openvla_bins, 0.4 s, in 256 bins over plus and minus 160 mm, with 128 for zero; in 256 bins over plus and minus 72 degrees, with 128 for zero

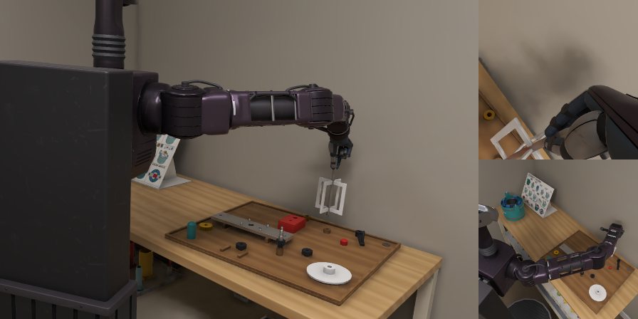R 296 18 1425, -7 97 22, 43 -17 89, 0, tips 13 33 104, 19 43 105, 5 49 105, -8 33 49, -18 33 44. Base. Camera 547, 7 -97 -22

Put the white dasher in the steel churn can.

129 128 128 128 128 128 0 128 128 128 128 128 128 128 128 128 128 128 128 128 128 128 133 142 128
